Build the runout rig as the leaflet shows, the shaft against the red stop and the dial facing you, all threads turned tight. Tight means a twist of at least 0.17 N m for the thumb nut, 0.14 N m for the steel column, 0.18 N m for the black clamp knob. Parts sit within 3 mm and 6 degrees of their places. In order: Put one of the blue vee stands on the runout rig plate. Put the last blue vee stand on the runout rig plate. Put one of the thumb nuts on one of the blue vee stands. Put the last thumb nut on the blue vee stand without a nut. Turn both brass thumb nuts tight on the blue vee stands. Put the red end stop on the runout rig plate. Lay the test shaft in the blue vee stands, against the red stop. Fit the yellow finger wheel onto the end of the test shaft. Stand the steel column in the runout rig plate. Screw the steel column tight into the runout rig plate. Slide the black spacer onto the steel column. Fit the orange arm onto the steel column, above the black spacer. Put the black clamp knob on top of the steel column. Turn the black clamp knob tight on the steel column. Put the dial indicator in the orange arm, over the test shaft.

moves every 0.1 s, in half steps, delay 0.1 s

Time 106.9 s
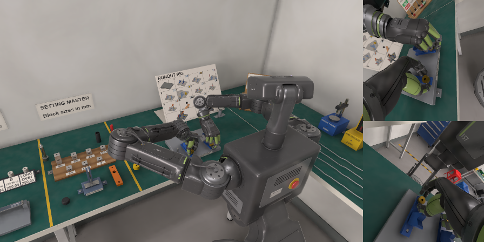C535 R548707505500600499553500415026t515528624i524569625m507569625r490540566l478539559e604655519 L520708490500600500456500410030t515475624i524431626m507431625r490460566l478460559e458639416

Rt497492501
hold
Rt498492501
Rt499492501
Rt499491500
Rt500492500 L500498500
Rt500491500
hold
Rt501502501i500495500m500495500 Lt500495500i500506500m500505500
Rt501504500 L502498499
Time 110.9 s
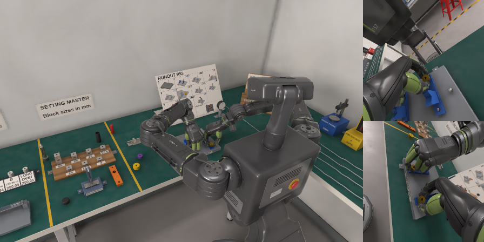C535 R548708506500600500402500518016t514531624i524562625m507562624r490543556l478542551e645653521 L521708490501600499448501585016t515468624i525436626m506439625r490457556l478459551e479651449

R496498498500472500500t500498500i500502500m500503500 L496498498500470500500t500502500i500497500m500498500
R496498498502446499500t500496500i500504500m500505500 L498498497500442500500t500504500i500496500m500496500
R499498498502432499500i500504500 L498498497500424500500t500507500i499495500m500494500r500502502l500501502e453500452
R499498498500426500500 L498500497500418500500m500494500r500503504l500501503
R500498500500422500500t500498500i500502500m500502500r500498502l500499501 L501498497500416500500t500503500i499498499r500502506l501503504
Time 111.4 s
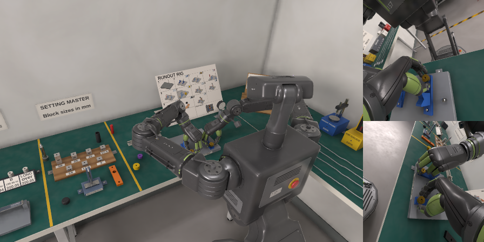C535 R547708506500600500403501474025t514526624i524567625m507567625r490543556l478542551e645652521 L520707490500600500415500552027t515474624i524431626m506433625r490458557l478459552e472651442

R501498497500420500500t501498500r500499503l501497503 L501500497502414499500r500501504l501501505
R501498497498416501500i500501500r500498507l501498505e470514505 L499498496502412499500i500501500e459480431
R501498497501414502500m500501501r500500505l500499503 L499498496500410500500r500500502l500500503
R499496498500416500500i500501501r500499503l500500502 L501496497500412500500r500500502
R499496498500424500500r500500502l500500502 L501496497500418500500r500500502l500500502e485452455
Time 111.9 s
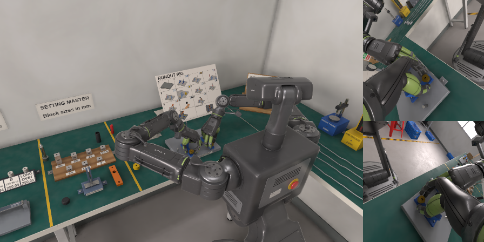C535 R547708506500600500449500414029t515525624i524568625m507569625r490541562l478539556e633657523 L520708490500600500404500471030t515476624i524431626m506430625r490460563l478461558e460647424

R500500500500432500500r500500502 L501500497500426500500r500500502
R503500501500438500500r500500502 L502498499500432500500r500500502e506436487
R502498499500444500500r500500502l501500502 L503498498500440500500r500500502
R502498499503450501500e452486493 L503498498500444500500e504478499
R502500499503446501500r500499501 L503498498500452500500e496514498
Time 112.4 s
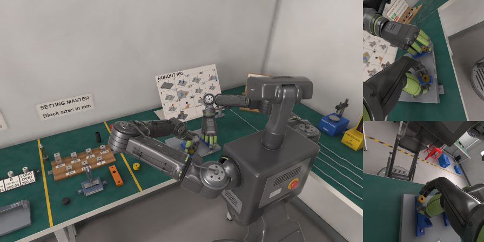C535 R547708506500600499508499400030t515524624i524569626m507569625r490541565l479539558e615658522 L520708490500600500441500419030t515476624i524431626m506430625r490460566l478461559e460632418

R500498500500432500500r500499501l500500501 L500496500502472499500
R499498498500432500500e442494485
R496498498500460500500 L500498500500498500500
R495498496500486500500t493498501
Rt491497501
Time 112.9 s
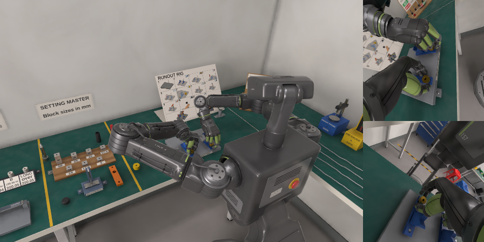C535 R548707506500600499552499414027t522527624i524569626m507569625r490540566l479539559e604656519 L520708490500600500456500410030t515476624i524431626m506430625r490460566l478461559e459634417

Rt490497501
Rt489497500
Rt489496500
R493500497t490494499 L498498497
Rt495493500
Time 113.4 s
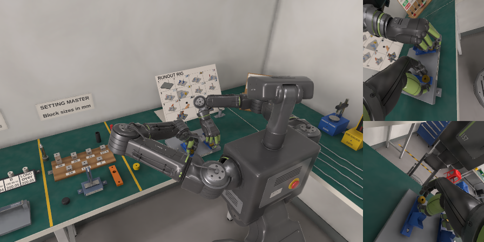C535 R547707505500600499553500415027t512527625i524569626m507569625r490540566l479539559e604656519 L520708490500600500456500410030t515476624i524431626m506430625r490460566l478461559e459634417

Rt498493500
Rt500492500
Rt501492500 L500500500
Rt503498501i500496500m500497500 Lt500498500i500503499m501501500
Rt504502501i500493500m500495500 Lt500496500i500506499m501504500
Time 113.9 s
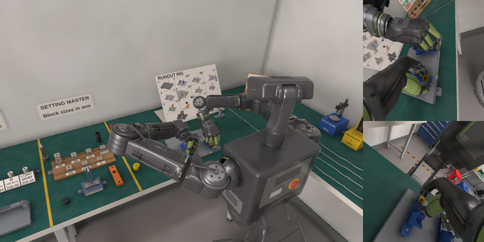C535 R547707505500600499554500416027t511527623i524569626m507569625r490540566l479539559e603656519 L519708490500600500456500410030t515476624i524431626m506430625r490460566l478461559e459634417

Rt504503501m500494500 Lt500496500i500505500
Rt503505500i500495499m500494499 Lt500496500m500504500
Rt502502499i499496499m500498499 Lt500496500i500498500m500504500
Rt501507498i499494498m499496498r500500498l500500499 Lm500504500
Rt501512496i498492497m499494497r500500497l501500497 Lt500497500m500504500
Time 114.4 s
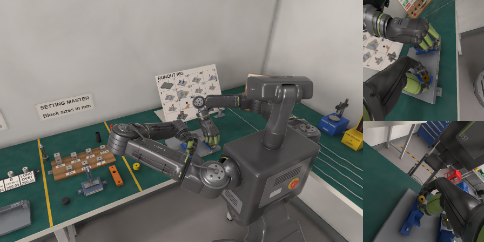C535 R547707505500600499553499416019t515531624i524565626m507564626r490540566l479539559e603656519 L519708490500600500456500410020t515470624i524434625m507436625r490460566l478461559e459634417

Rt501514496i498491497m499493497 Lt500497499i499505499m499501499r500500499
Ri498490497r500500497 Lt501493498i499507499m499502499r500500497l501500498
Rr500500497l501501497 Lt501495498m500501499
Lt501494498r500500497l501500497
R502498499501516502500r500500497 L503498498500518500500t501493498m500502499r500500497
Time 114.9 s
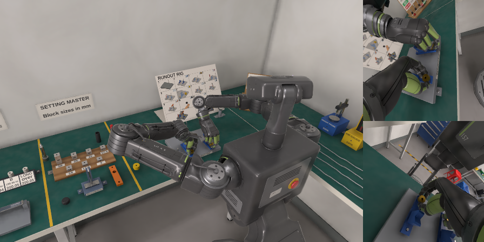C535 R547708505500600499553499415016t514533624i524564626m506563625r490540561l479540555e603656519 L519708490500600500456500410017t515468624i524435625m506438624r490460563l479461557e459634417

R502498499501538502500r500500497l500500498 L503498498500540500500t501492498i499506499l500500498
R503498501500550500500 L504498499500552500500r500500497l500500498e497522502
R502498499500556500500e538500511 L504496499500558500500t501491498i499507498m500503499l500499498
R500498500500560500500r500501498l500501498 L502496499500566500500t501490497i499507498r500499497l501499498
R502498499500564500500 L502498499500570500500t501489497m500503499l500499498
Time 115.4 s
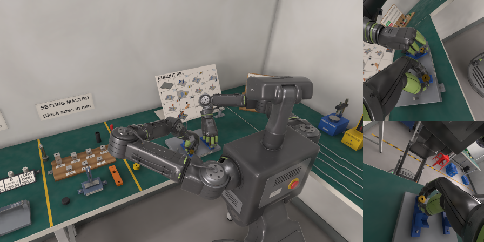C535 R547708506500600500516500401016t514533624i524564625m506563625r490540558l479540553e611656521 L519708490500600500423500436016t515468624i524435625m506438624r490460560l479460554e458638417

R502500499500572500500e563498508 L503498498500576500500i499508498m500504499r500499498l500499498
R499500498501580502500t502512496r499501499l500501499 L503496498502586499500r500499498
R499498498501584502500 L502496496502594499500i499509498l500499498e531530566
R499498498500586500500t502513496r499502499 L501498497500596500500t502489497i499508498r499499499
R499500498500586500500m501496499 L501498497500594500500t503487496r499499499e547510574
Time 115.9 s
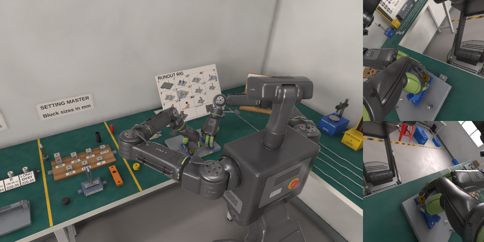C535 R547708506501600500446501416016t514532624i524564625m506562624r490542556l478542551e629655523 L520708490500600500401500510016t514468624i524436626m506439625r490459557l478458551e463649428

R499500498501586502500 L501496497501592502500t502490497m500503499
R499498498501582502500 L499496496501588502500r500499499
R498498497500576500500 L498496497500584500500e552496557
R498498497500572500500 L496496498498568501500t502488497
R498500497500570500500e511498498 L496496498499534503500
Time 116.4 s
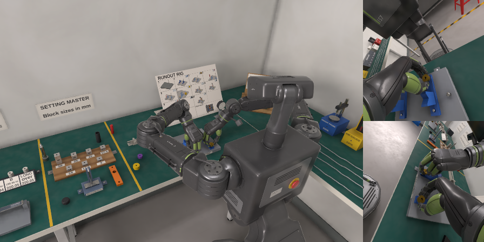C535 R548708506500600500403500477016t514531624i524563625m507562624r490543556l478542551e644650521 L521708490501600500440501580016t514468624i524436626m506439625r490457556l478458551e476651446

R496500498500568500500e503530501 L496496498501508502500i499508497m500504498e504498507
R496498498500546500500 Lt503487496i499510497e500498500
R496498501500520500500
hold
R497498499502500499500
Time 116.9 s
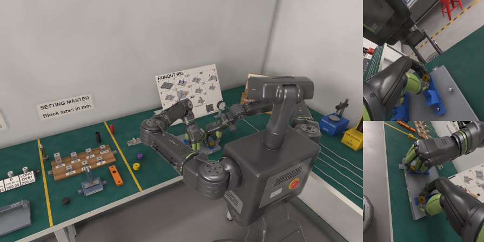C535 R548708506500600499402500518016t513530624i524562625m507561625r490543556l478542551e645652521 L521708490500600500448500585015t514468624i524436625m506439625r490457556l478458551e479651449

Rt503513496i499495498m500498499 Lt502489497i499508498
R497498499502496499500t501505499i500498500m500499500 L495496496500494500500t501495499i499503499m500502499
R497498499500488500500t500499500i500501500m500501500 L495498496500486500500t500501500i500499500m500499500
R497498499500466500500t500497500i500503500m500503500 L495498496501464502500t500503500i500497500m500497500
R499498498502442499500t500496500i500505500m500505500 L495498496501436502500t501505500i500495500m500496500e461498463
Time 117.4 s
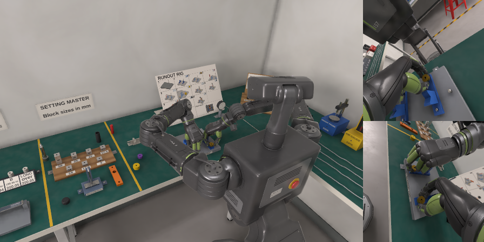C535 R548708506499600500401500510019t513529624i524563625m507562625r490543556l478542551e645652521 L521708490500600500442501581018t513469624i524434626m506437625r490457556l478458551e478651448

R499498498502428499500t501496500i500506500m500506500r500499504l500499503 L496498498500420500500t501507500i500495500m500494500r500500503l500501503
R499498498500424500500 L498500497502416499500i500498500m500494500r500501503e450498442
R501500497500422500500r500498507l501498506 L499500496502414499500t501503500m500496500r500502507l501502506
R501498497500420500500t501500500m500501501l500499503 L501498497500412500500m500499500r500501504l500501503
R501498497500416500500t501500500r500500504 L501498497500410500500r500500504e461484434
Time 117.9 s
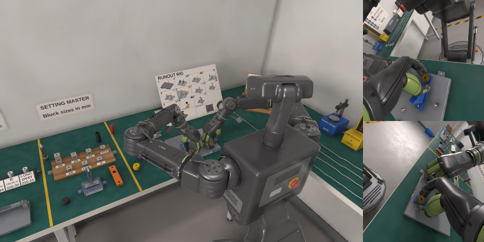C535 R547708506500600500413500451029t514524624i524569625m507568625r490541560l478540554e641654522 L520708490500600500404500528031t514476624i524430626m506430625r490459559l478460554e466650434

R501498497500414500500r500500502l500500502 L501498497502408499500m500501500r500500503l500500502
R500498500501418502500r500500502 L501496497502412499500r500500502e476462442
R500500500501426502500e435508500 L501498497500420500500r500500502
R502498499500434500500r500500502l501500502 L501498497500426500500r500500502l500500502
R502496499500440500500 L502496499500434500500e507434488
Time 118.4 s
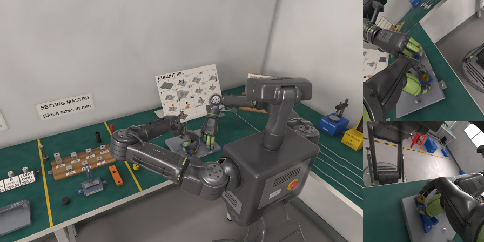C535 R547708506500600500477500403030t515524624i524569625m507569626r490541565l478540558e624659523 L519708490499600500419499442030t515476624i524430626m506430625r490459565l478460558e459642419

R502502499500446500500e446490495 L502500496500442500500r500501501e508454497
R502498499500448500500 L503498498500444500500l501501501e501488497
R502498499502442499500 L502498499502454499500e496514498
R500500500503430501500 L501498502502476499500
R500498500501436502500
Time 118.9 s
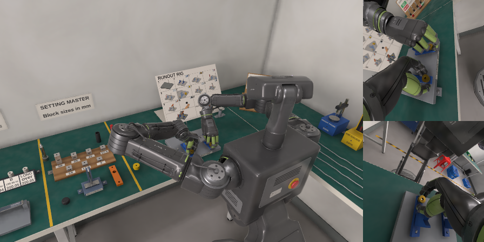C535 R547708506500600500533500405029t517525624i524569625m507569626r490541566l479539559e610656521 L520708490500600500455500411030t515476624i524430626m506430625r490460566l479461560e459634417

R496498498500466500500
Rt492498500
Rt490497500
Rt489496500
Rt492503500i500495500m500494500 Lt500496500i500506500m500504500
Rt494504500
Rm500499499 Lt500496500i500506500m500504500
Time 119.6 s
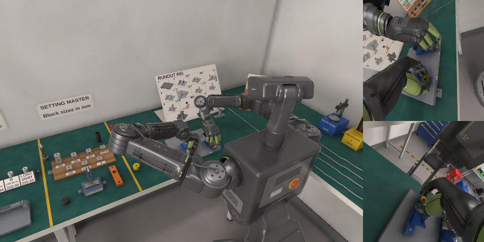C535 R548708506500600500552500414027t521527624i524568625m507568626r490541566l479539559e604656519 L520708490500600500456500410029t515475624i524431626m506431625r490460566l479461560e459634417

Rt496503500i500495500 Lt500496500i499505499m500505500
Rt499501500i499498500m499496499 Lt500496500i499502499
Rt500507498i499495499m499492499r500500497l500500498 L502498499m500504500
Rt501512496i498492497m499490497 Lt500498499i500503499m500500499
Rt501513496i498491497r500500497l501500497 Lt501492498i499506499m500502499r500500498l500499498
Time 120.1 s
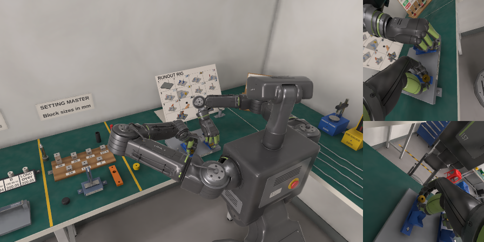C535 R547707506500600500553499415018t516532624i524565626m506565626r490541566l479539559e603656519 L519708490500600500456500410019t515471624i524436625m506438625r490460566l479461560e459634417

Rt501514496i498490497m500491497r500500497 Lt501490497i499507498m500503498r500500497l501500497
Rr500500497l501501498 Lt501494499i499505499m500501500
R500500500501510502500l500500498e507492503 L501498497500510500500t501494499i499506499m500501500r500500497l501500497
R500500500501530502500r500500497l500500498 L501498497498532501500t501492498m500502500r500500497e505486504
R502500499500548500500 L502498499500548500500t501490497i499508498m500503499l500500498e499510503
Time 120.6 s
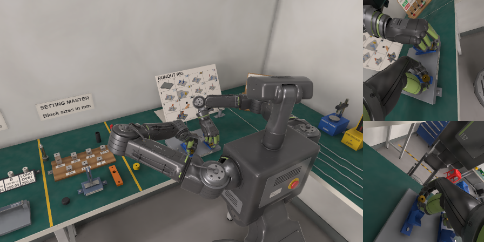C535 R547708506500600499551499414016t517533624i524564625m506564626r490541561l479540555e603655519 L519708490500600500454500411017t515470624i524436626m506439624r490460563l479461557e459634417

R500500500500554500500r500501497l500501498 L503498501500556500500t501490497i499510497m500504498r500500497l500500498
R499500498500558500500 L502498499500562500500t501491498i499508498m500502499l500500498
R499500498501564502500 L503496498502568499500r500499497l500499498
R499500498501570502500r500501498l500501498 L502496496502574499500l500499498
R499500498500578500500e569500507 L501498497500584500500t501491497r500499498
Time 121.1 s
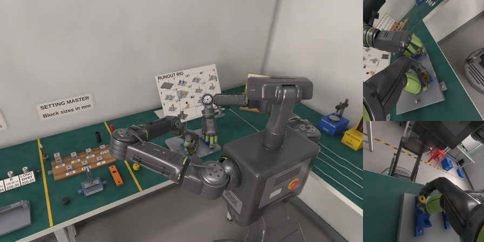C535 R547708506500600500510499400016t517533624i524564625m506563625r490541558l478541553e615657522 L520708490500600500418500442016t515469624i524436626m506440624r490460559l479461554e459642419

R499500498500586500500 L501498497500590500500
R499500498501588502500 L501496497500594500500r499499499l500499499
R498500497501588502500e573484497 L501496497500594500500e543516572
R498500497500588500500 L499496496500594500500
R496498498500586500500 L499496496500590500500i499508497m500503499r500499499l500499499e553498566
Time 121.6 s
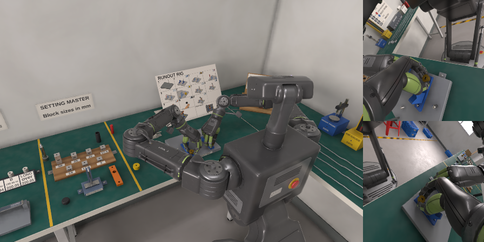C535 R548708506501600500439500421016t517532624i524564625m506562625r490542556l478542551e635654522 L520708490500600500402500521016t515469624i524436626m506439625r490459557l478459552e467651435

R496498498501580502500 L498496497501584502500t502490497i499509497m500504498
R496500498499574503500 L495494496501576502500t502488497r500498499
R495500496499572503500e519496497 L495494496500548500500t503486496i498510497m500505498
R495500496500572500500e507528500 L496496498498518501500e508500509
R495498496501560502500e500542500 Lt503486496i498511497m500506498e503500505
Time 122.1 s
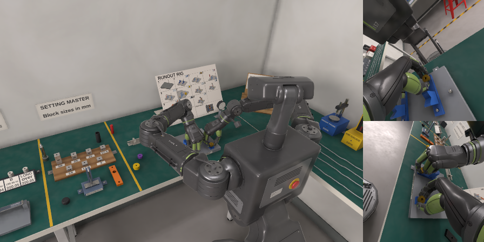C535 R548708506501600500401501484016t517531625i524563625m506561625r490542556l478542551e644649521 L521708490501600500445500583016t514469624i525437626m506440624r490457556l478458551e478651448

R494498499501532502500i499494498m500495498r500501499 L495496496501500502500e501492502
Le499488498
hold
hold
R496498498501496502500t501509497i499497499m500498499 L494496499500492500500t502492498i499506498m500503499
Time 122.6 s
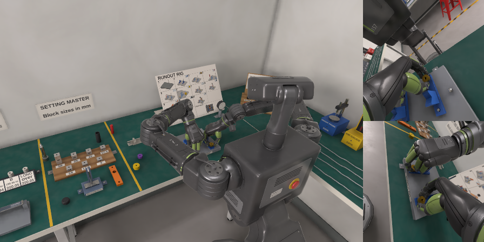C535 R548708506501600500402501517016t516530625i524561625m506561625r490543556l478542551e644654521 L521708490500600500448500586015t514469624i524437626m506440625r490457556l478458550e479650449

R496498498499486503500t500501500i500499500m500499500 L493496497500482500500t500499500i500501500m500501500
R496498498498462501500t500498500i500502500m500502500 L493496497501458502500t500502500i500498500m500498500
R496498498500438500500t500497500i500504500m500504500e498490501 L495498496501432502500t501504500i500496500m500496500
R498498497501428502500t499494499i500507500m500508500r500499502l500499501 L495498496500418500500t501507500i500492499m500493499r500501502l500501501
R499496498499426503500r500498504l500499504 L498498497500416500500t501505500i499494499m500493499r500502504l500501503
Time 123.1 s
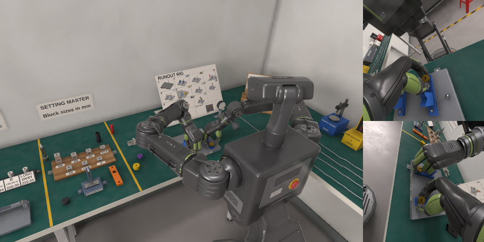C535 R547708506501600500400501496020t517527625i524563625m506562625r490543556l478542551e644653521 L520708490500600500431500572019t514470624i525435626m506437626r490457556l478458550e474651444

R500498500499422503500t498497499l500499503 L501500497500414500500i499497499r500504505l501502506
R501498497501418502500t499500500r500499506l501499506 L501498497500410500500m500498500r500502506l501501504
R501498497500416500500l500500503 L501498497502408499500i500501500m500500501r500500504e462472432
R501498497500414500500t500502500r500499504l500500503 L501498497502408499500r500499503l501501503
R501498497501418502500r500500502l500500502e429506502 L499498496500414500500r500500502
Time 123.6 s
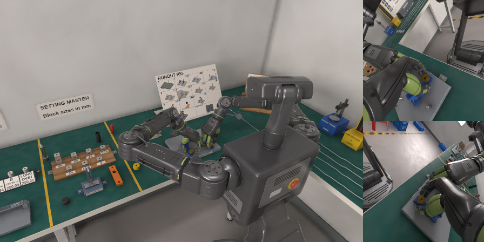C535 R547708506500600500435500424031t515523624i524569625m506569625r490541563l478540557e634658522 L520708490500600500401500490031t515476624i524430625m506430625r490460563l478460556e461649426

R500496500501428502500r500500502 L501498497500422500500m500501500r500500502e491446465
R501498502500434500500r500500502 L502498499501428502500r500500502l500500502
R502500499500440500500e443494494 L503498498500436500500
R502498499502446499500l501499501 L502498496499442498500e507462496
R502498499503450501500 L502498496500444500500e501494497
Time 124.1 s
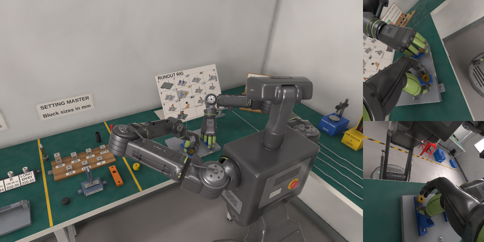C535 R547708505500600499497499400030t515524624i524569625m506569625r490540566l478540559e617658522 L519708490500600500432500426031t515476624i524430625m506431625r490460566l479461559e459634417

R502500499500442500500e447492489 L502498499502460499500
R500498500500428500500 L501498502502482499500e498512501
R497498499500440500500e448482487
R495500496500472500500t493498500
Rt490496501
